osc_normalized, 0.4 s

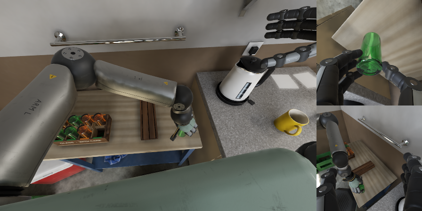R 353 -328 544, 57 69 -44, 79 -61 6, 126, tips 0 -75 145, 23 74 147, 0 74 147, -23 74 147. L 367 -201 108, 18 -28 -94, 78 62 -3, 45, tips 0 32 144, 23 -21 146, 0 -31 146, -23 -19 146. Base. Camera 122 -17 708, 54 -10 -83, -19 -98 0

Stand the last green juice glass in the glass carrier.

[0.000, 0.002, 0.001, 0.000, 0.000, 0.000, -1.00, 0.000, 0.000, 0.000, 0.000, 0.000, 0.000, 0.000, 0.000, 0.000, 0.000, 0.000, 0.000, 0.075, 0.461, 0.245, 0.000, 0.000, 0.000, 0.52, 0.000, 0.001, 0.007, 0.000, 0.003, 0.005, 0.000, -0.004, 0.006, 0.000, -0.002, 0.006, 0.000, 0.000, 0.000]
